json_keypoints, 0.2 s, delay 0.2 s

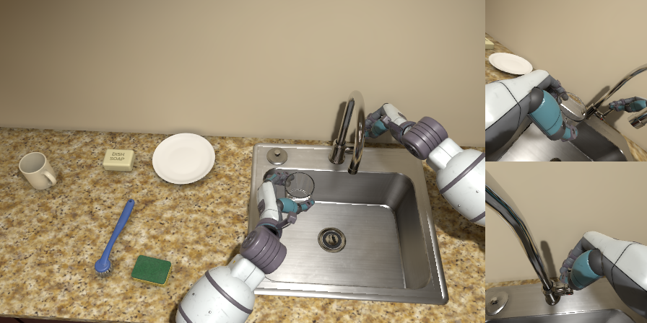R 696 -764 137, 52 26 -82, 45 -89 0, 0, tips 22 47 152, 29 61 154, 5 69 155. L 679 -469 140, -9 -88 -47, -100 10 0, 69, tips 21 -11 153, 30 -101 155, 6 -100 155. Camera 272 66 1202, 44 -37 -81, -66 -75 -1
{"right": {"points": [634.5, -795.0, 234.5, 691.9, -755.0, 136.5, 701.0, -772.8, 136.6], "thumb": [21.8, 47.0, 152.4], "index": [29.3, 61.1, 153.5], "middle": [5.3, 68.9, 154.8]}, "left": {"points": [689.5, -363.6, 196.3, 634.9, -464.4, 139.6, 723.2, -473.2, 139.6], "thumb": [21.3, -11.4, 153.3], "index": [29.9, -100.6, 154.6], "middle": [5.5, -100.5, 154.7]}}

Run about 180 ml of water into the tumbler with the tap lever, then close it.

{"right": {"points": [633.9, -795.1, 234.6, 691.1, -754.7, 136.7, 700.3, -772.9, 136.7], "thumb": [23.8, 64.9, 146.7], "index": [29.3, 51.1, 149.6], "middle": [6.0, 60.8, 151.7]}, "left": {"points": [644.8, -442.4, 199.3, 588.1, -539.1, 142.7, 660.6, -553.4, 142.7], "thumb": [23.4, -38.1, 150.3], "index": [29.6, -82.2, 152.5], "middle": [5.7, -90.3, 153.1]}}
